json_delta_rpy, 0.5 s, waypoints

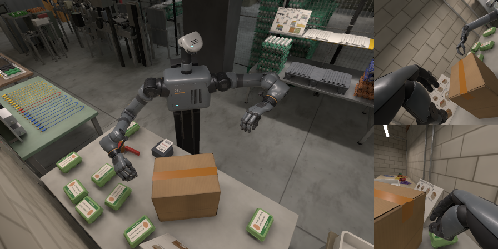R 516 -345 278, 25 57 -78, 95 1 32, 4, tips 17 37 123, 24 57 125, 6 57 125, -14 58 121. L 482 248 499, 33 -26 -91, -32 88 -37, 52, tips 17 -13 124, 27 -81 125, 6 -81 124, -16 -82 121. Base. Camera 1116 -108 1154, -73 6 -68, 12 99 -4

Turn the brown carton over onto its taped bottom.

{"right": {"position": {"x": -28.0, "y": 18.0, "z": 18.9}, "rotation": {"roll": 8.3, "pitch": -2.3, "yaw": -2.7}, "grip": 0.05, "thumb": {"thumb_x": 0.0, "thumb_y": -1.0, "thumb_z": 0.4}, "index": {"index_x": -0.2, "index_y": 0.8, "index_z": 0.2}, "middle": {"middle_x": 0.0, "middle_y": 0.5, "middle_z": 0.2}, "ring": {"ring_x": -0.3, "ring_y": 0.0, "ring_z": 0.0}}, "left": {"position": {"x": 13.9, "y": 15.3, "z": -50.9}, "rotation": {"roll": -6.0, "pitch": 11.5, "yaw": 5.1}, "thumb": {"thumb_x": -0.2, "thumb_y": 0.1, "thumb_z": 0.0}, "index": {"index_x": -0.1, "index_y": 0.1, "index_z": 0.0}, "middle": {"middle_x": 0.0, "middle_y": -0.3, "middle_z": -0.1}, "ring": {"ring_x": -0.4, "ring_y": 0.0, "ring_z": 0.0}}}
